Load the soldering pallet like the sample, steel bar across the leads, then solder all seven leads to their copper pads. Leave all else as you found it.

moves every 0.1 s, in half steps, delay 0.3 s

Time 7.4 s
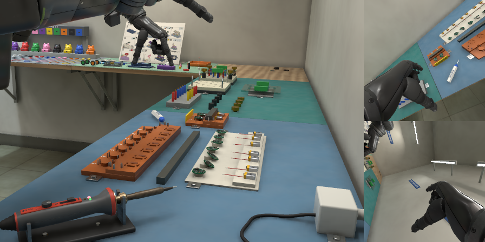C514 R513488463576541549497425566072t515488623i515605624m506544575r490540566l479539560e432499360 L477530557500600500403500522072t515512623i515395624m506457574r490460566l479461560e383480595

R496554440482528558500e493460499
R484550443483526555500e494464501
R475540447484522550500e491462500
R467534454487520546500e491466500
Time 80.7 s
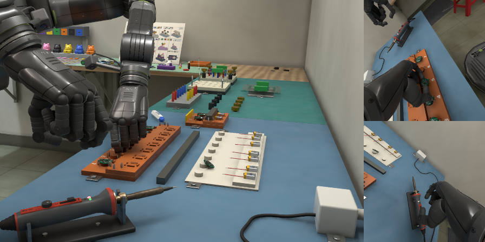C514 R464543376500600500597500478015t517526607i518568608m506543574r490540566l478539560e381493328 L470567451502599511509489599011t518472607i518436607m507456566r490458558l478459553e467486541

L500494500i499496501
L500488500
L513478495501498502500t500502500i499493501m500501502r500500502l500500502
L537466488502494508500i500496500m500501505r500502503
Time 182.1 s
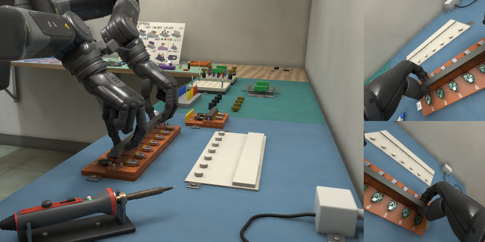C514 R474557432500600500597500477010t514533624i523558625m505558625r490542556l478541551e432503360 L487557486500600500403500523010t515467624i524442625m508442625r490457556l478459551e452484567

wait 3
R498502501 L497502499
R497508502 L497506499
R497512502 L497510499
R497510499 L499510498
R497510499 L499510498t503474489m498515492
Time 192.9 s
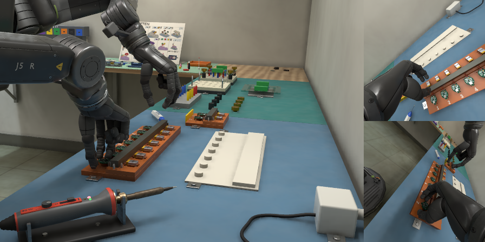C514 R462564430500600500523500597030t515524624i524570626m506569625r490540566l479539559e415507342 L487547486500600500403500523022t515472624i524435625m506435626r490460566l479461559e450480568

R498488505
R497480504
R498470501
R497464499
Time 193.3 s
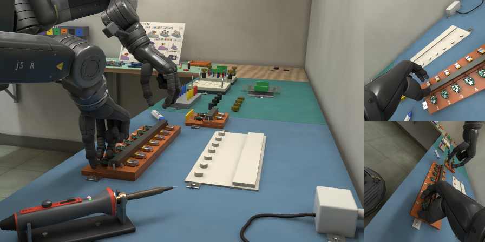C514 R462564430500600500523500597030t515524624i524570626m506569625r490540566l479539559e415507342 L487547486500600500403500523022t515472624i524435625m506435626r490460566l479461559e450480568

R497474499
hold
hold
hold
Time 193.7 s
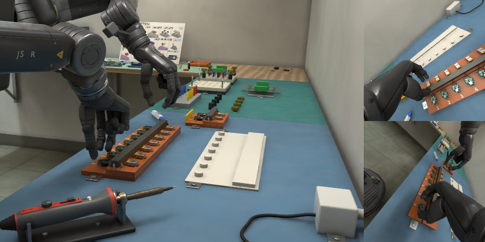C514 R462559430500600500523500597030t515524624i524570626m506569625r490540566l479539559e415505342 L487547486500600500403500523022t515472624i524435625m506435626r490460566l479461559e450480568

hold
Lt500501501i499498501m500500499
Lt500510502i499488503m499508494
Lt500524502i497474502m499519477
Lt501533499i494468498m499520462
Lt501530497i495473496m502511464
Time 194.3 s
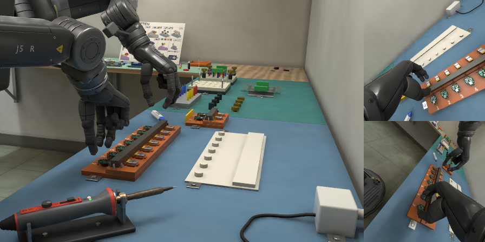C514 R462558430500600500523500597030t515524624i524570626m506569625r490540566l479539559e415504342 L487547486500600500403500523023t515473625i523433626m506435625r490460566l479461559e450480568

Li494485496m501504476
Lt500508498i497494498
Lm500501494
Lm500499496
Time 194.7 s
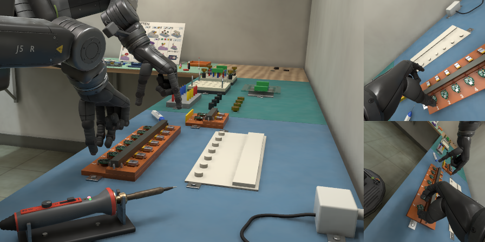C514 R462558430500600500523500597030t515524624i524570626m506569625r490540566l479539559e415504342 L487547486500600500403500523066t515508624i518397625m506456584r490460566l479461559e450480568

R499490489499512503500t500494500i500506500m500506500 L498494517498494501500t500495501i500505501
R500476470501532506500e473476481 L496490550494482501500t500490501i500510501
R499470450503554510500 L492496585489472501500t500488501i500514500
R499472436506570510500 L488512605487466501500t500489499i500514493
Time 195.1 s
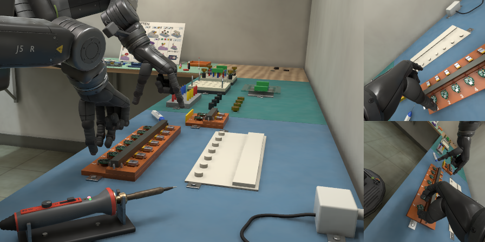C514 R462558430500600500524500597031t515524624i524570626m506570625r490540566l479539559e415504342 L487547486500600500403500523071t515512623i515395624m506457575r490460566l479461559e450480568

R499478429509578511500 L489528612484464500500t500490494i500514486
R501480424510582510500 L490536613484462500500t500488486i501512484
R501484424512584509500 L491542611486462499500t500489484i501510490
R500486422511586508500e430494473 L490548609486462499500t500491488i501510496
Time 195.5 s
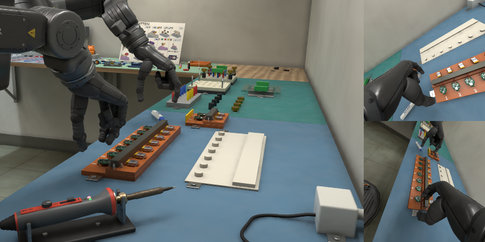C514 R462552420494600504560500580042t515518624i524575626m506575625r490540566l479539559e406500337 L485548503500600491400500503047t516497624i516414621m506457574r490460566l479461559e439486581

R498488423513584507500e436496481 L492554596487466498500t501489494i500506499
R498490423515584503500e438500484 L494558579489470497500t501490498i500505500
R498492423514584501500 L495548553494480497500t500498499i500504499m500500499r500500499
R496494424516584500500 L498524524t500503500i500502500m500500501r500501500
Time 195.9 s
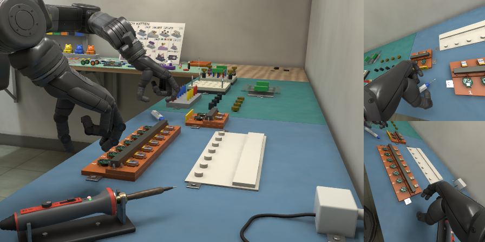C514 R462549405494598516594500534042t515518624i524575626m506575625r490540566l479539559e391499330 L484558525504598481403500477026t516483607i517428608m506457574r490460566l479461559e417500594

R497496426515582498500 Lt500501500m500500501r500501500
R499498425513584495500 Lt501498500r499500500
R500500427512584493500 L499498498t500497500
R500502431513584490500 Lt500495499i501505498m500500498r500499499l500500499
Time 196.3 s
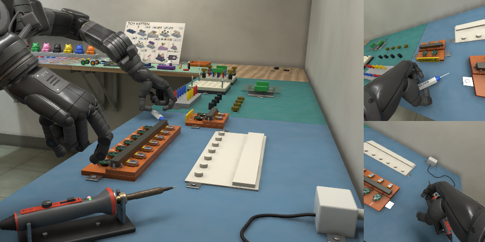C514 R462548390507596527597500476042t515518624i524575626m506575625r490540566l479539559e379500327 L483566534508597477406500466020t516479606i517432607m506457574r490460566l479461559e406505597

R502508437510578490500e513502502 Lt500498500i500499500m500500499r501500500l500500501
R506516449507568492500 Li500499500l500500501
R507516464503548494500 Lm500500501
R505510484503524496500
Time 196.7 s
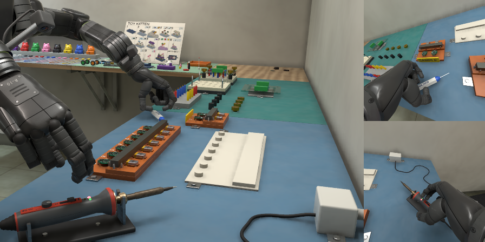C514 R463548375528592526567500426042t515518624i524576626m506575625r490540566l479539559e375502326 L483566534508597478406500466014t517475606i518434607m506457574r490460566l479461559e406505597

hold
hold
hold
hold
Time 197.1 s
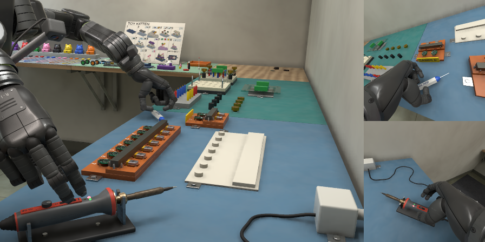C514 R464551369538590519544500410042t515518624i524576626m506575625r490540566l479539559e379502327 L483566534508597478406500466015t517475606i517432607m506457574r491460566l478461560e406506597

hold
hold
L502500499
R500500500
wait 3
